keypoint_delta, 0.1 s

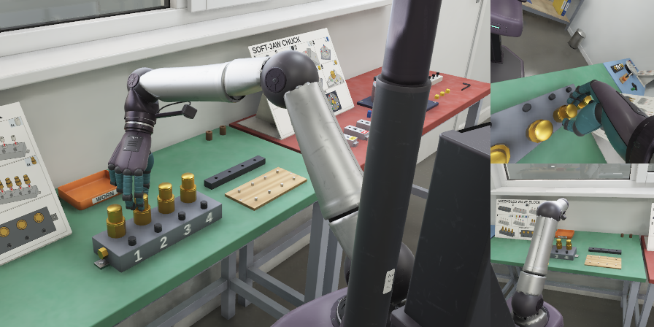R -206 548 929, -1 100 1, -15 1 -99, 32, tips 15 23 125, 24 70 126, 6 70 126, -10 40 66, -21 39 60. Base. Camera 644, 1 44 90, 100 -2 0

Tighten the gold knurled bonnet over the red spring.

R500500501496501494508501502t500499500i500500500m500500500r500500500l500500499 B500500500
